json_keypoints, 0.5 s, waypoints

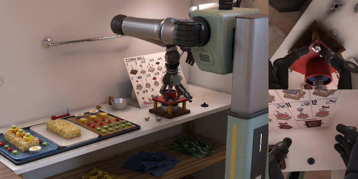R 577 -298 215, 25 0 -97, 0 -100 0, 91, tips 0 -55 145, 23 54 147, 0 54 147, -23 54 147. L 354 27 103, 12 -12 -99, 80 60 3, 23, tips 0 25 144, 23 -101 131, 0 -16 145, -23 -98 133. Base. Camera -1203 1620 748, 73 -63 -26, -65 -76 0
{"right": {"points": [547.1, -297.8, 331.5, 576.8, -241.9, 215.4, 576.9, -353.4, 215.2], "thumb": [0.0, -55.4, 144.9], "index": [23.0, 53.8, 146.6], "middle": [0.0, 53.8, 146.7], "ring": [-23.0, 53.6, 146.8]}, "left": {"points": [339.9, 40.9, 220.9, 371.7, 39.7, 103.2, 337.3, 13.7, 102.1], "thumb": [0.0, 24.7, 144.4], "index": [23.0, -100.8, 130.5], "middle": [0.0, -16.2, 144.9], "ring": [-23.0, -98.3, 132.9]}, "base": [0.0, 0.0, 0.000]}

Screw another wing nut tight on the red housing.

{"right": {"points": [547.1, -296.6, 331.6, 577.6, -241.3, 215.3, 576.1, -353.2, 215.5], "thumb": [0.0, -54.9, 144.9], "index": [23.0, 54.1, 146.6], "middle": [0.0, 54.9, 146.6], "ring": [-23.0, 54.0, 146.8]}, "left": {"points": [345.2, 43.3, 221.1, 374.7, 38.5, 103.6, 344.5, 20.8, 102.0], "thumb": [0.0, 18.2, 144.8], "index": [23.0, -102.3, 128.9], "middle": [0.0, -14.2, 146.9], "ring": [-23.0, -103.0, 129.5]}, "base": [0.2, -0.2, 0.000]}
